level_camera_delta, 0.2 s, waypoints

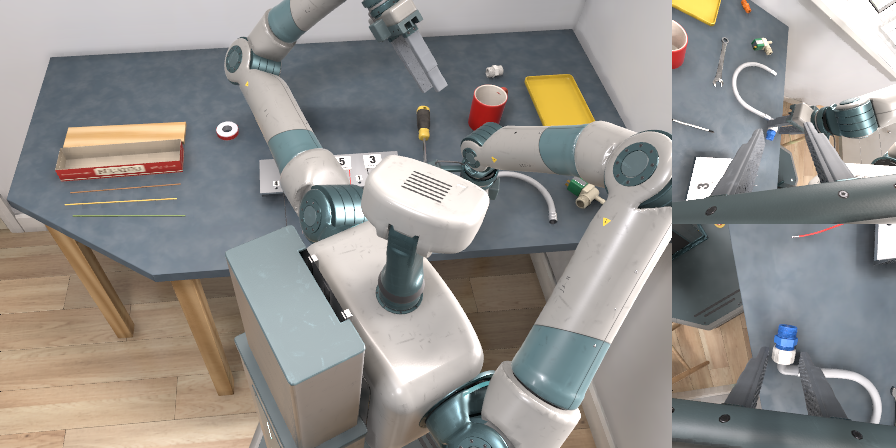R 273 1016 763, 2 100 9, 17 -10 98, 42. L 188 761 910, 55 71 -44, 26 -64 -72, 55. Base. Camera 1833, 0 80 60, 100 0 0

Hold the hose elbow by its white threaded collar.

R500518502500500500500 L500500500500500500500
